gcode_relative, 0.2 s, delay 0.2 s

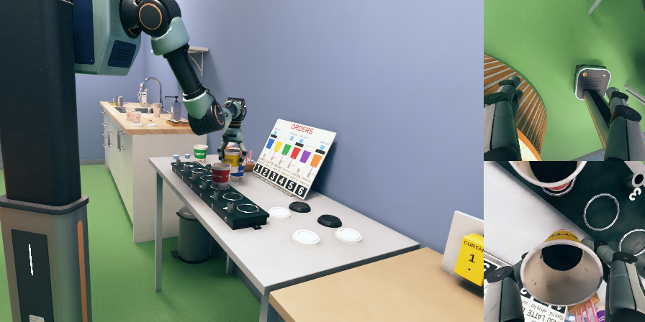R 496 -378 120, 0 0 -100, 20 98 0, 54, tips 0 -39 145, 12 32 146, -12 32 146. L 374 380 224, 0 0 -100, 0 -100 0, 126, tips 0 75 145, 12 -74 147, -12 -74 147. Base. Camera -809 -648 459, 96 17 -24, 19 -98 7

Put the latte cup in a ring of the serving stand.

T1 G91 G1 X17.5 Y42.6 Z-0.1 A0.0 B0.0 C0.0 S39.0
T2 G91 G1 X0.3 Y0.5 Z0.0
